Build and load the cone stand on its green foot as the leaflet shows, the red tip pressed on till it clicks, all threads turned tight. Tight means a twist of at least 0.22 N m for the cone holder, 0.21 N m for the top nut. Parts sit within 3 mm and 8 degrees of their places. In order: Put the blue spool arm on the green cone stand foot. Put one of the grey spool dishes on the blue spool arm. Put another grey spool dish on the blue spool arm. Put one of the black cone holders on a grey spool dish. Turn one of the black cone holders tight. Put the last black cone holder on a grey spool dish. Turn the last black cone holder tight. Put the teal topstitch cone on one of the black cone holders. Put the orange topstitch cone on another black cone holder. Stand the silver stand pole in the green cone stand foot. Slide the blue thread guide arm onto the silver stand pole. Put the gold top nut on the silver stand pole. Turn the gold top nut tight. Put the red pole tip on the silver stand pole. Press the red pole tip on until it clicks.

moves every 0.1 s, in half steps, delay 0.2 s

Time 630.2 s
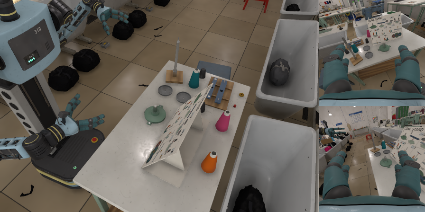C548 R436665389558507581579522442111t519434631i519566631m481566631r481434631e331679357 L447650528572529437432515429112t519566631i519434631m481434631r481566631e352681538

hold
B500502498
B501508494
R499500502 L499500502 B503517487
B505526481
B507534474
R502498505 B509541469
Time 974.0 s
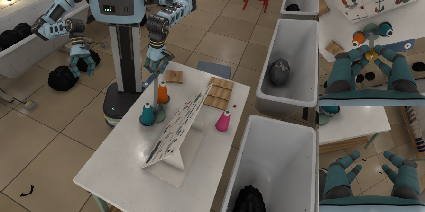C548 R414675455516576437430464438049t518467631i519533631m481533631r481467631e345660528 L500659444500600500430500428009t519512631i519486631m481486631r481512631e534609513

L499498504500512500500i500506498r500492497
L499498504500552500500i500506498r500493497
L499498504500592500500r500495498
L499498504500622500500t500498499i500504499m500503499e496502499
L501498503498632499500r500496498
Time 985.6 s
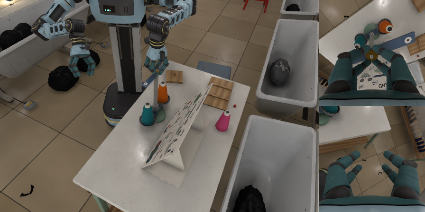C548 R414675455516576437430464438049t518467631i519533631m481533631r481467631e345660528 L501659444500600500592500540004t519509630i519489630m481491630r481509631e535613512

L499498502498636499500t500501500m500499500e494502494
L499498502498634499500i500501500r500499500
L499498502500634500500i500500499
L501498504500634500500
L499498504500634500500t500499500i500502499m500501500r500498499e496500499
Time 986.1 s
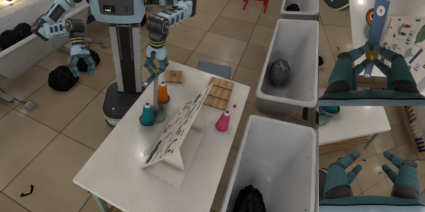C548 R414675455516576437430464438049t518467631i519533631m481533631r481467631e345660528 L501659444500600500579500438006t519510631i519488631m481490630r481510631e535614512

L499500504498634499500t500498499i500504499m500503499r500496498
L499498504498634499500
L499498502500636500500i500503499
L499498502500622500500r500497499
L499498502500584500500
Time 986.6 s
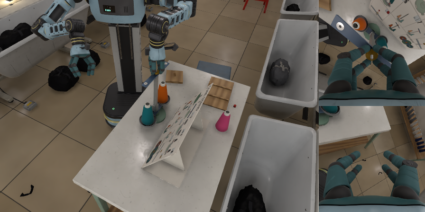C548 R414675455516576437430464438049t518467631i519533631m481533631r481467631e345660528 L500659444500600500503500400005t519509630i519489630m481491630r481510631e535615512

Li500503499
L501498504m500503499
hold
hold
Lm500502499
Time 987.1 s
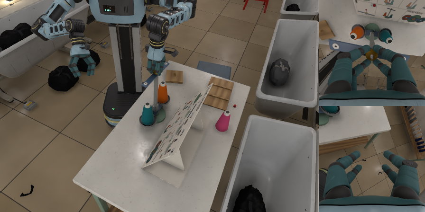C548 R414675455516576437430464438049t518467631i519533631m481533631r481467631e345660528 L501659444500600500467500406005t519510630i519489630m481491630r481510631e535616512

Lt499500500i500501500m500500499r500498499
Lt499505500i500497500m500495500r500504500
Lt499509501i500492501m500490501r500509500
Lt500509501i500492501m500490502r500510501
Lt500507501m500492501
Lt500503500i500497500m500496500
